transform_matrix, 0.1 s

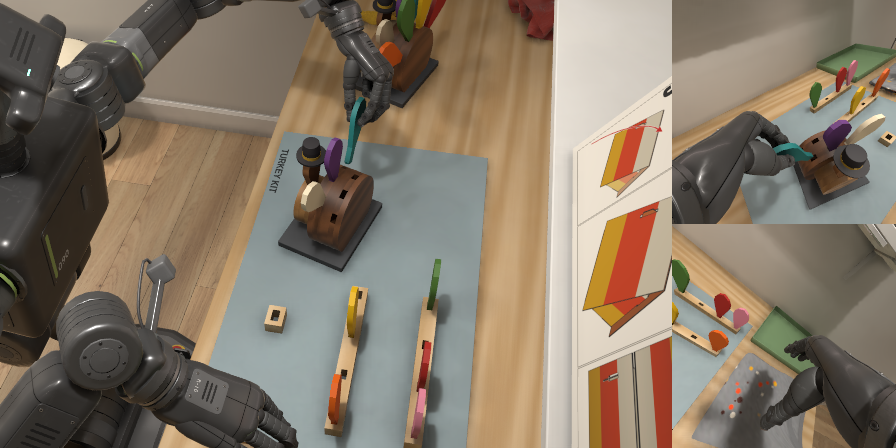R 464 -301 293, 0 0 -100, 100 0 0, 96, tips 15 -12 123, 21 106 124, 4 106 125, -13 107 122, -28 104 102. L 495 316 208, -12 -44 -89, -96 29 -1, 5, tips 15 -38 126, 21 -58 126, 5 -58 126, -10 -40 66, -21 -39 60. Base. Camera 634 -600 1073, -12 61 -78, 98 19 0
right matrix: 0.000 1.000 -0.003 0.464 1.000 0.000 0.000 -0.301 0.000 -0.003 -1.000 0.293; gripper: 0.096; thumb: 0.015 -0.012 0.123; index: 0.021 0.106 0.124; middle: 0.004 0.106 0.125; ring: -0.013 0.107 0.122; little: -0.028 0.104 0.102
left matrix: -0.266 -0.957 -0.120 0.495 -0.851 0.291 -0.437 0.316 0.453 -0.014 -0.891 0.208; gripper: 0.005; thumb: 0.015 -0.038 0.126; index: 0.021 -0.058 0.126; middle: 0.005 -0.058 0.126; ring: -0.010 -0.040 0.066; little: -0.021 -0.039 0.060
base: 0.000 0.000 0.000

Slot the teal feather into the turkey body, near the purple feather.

right matrix: 0.000 1.000 -0.003 0.465 1.000 0.000 0.001 -0.301 0.001 -0.003 -1.000 0.292
left matrix: -0.284 -0.939 -0.193 0.497 -0.840 0.341 -0.423 0.308 0.463 0.041 -0.885 0.203; gripper: 0.000; thumb: 0.015 -0.044 0.124; index: 0.021 -0.056 0.125; middle: 0.004 -0.055 0.125; ring: -0.010 -0.040 0.067
